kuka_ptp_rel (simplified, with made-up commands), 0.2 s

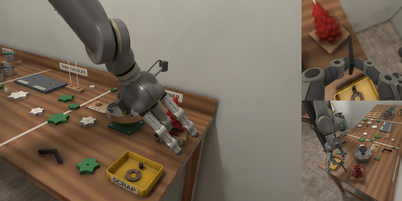R joints 13 14 -25 130 63 14 8, 510 -304 919, 48 -24 -84, -36 -93 6, 1, tips 0 -13 175, 30 99 175, 0 11 177, -30 100 174. Torso joints 685. Camera 64 -576 1239, 74 52 -43, 59 -80 5

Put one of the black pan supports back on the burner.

PTP_REL {A1 -12.06, A2 0.34, A3 -10.91, A4 -1.25, A5 -15.68, A6 1.73, A7 19.68}
GRIP(0.0)
SET_index({index_x 0.0, index_y -2.4, index_z 0.5})
SET_ring({ring_x 0.0, ring_y -2.2, ring_z 0.6})
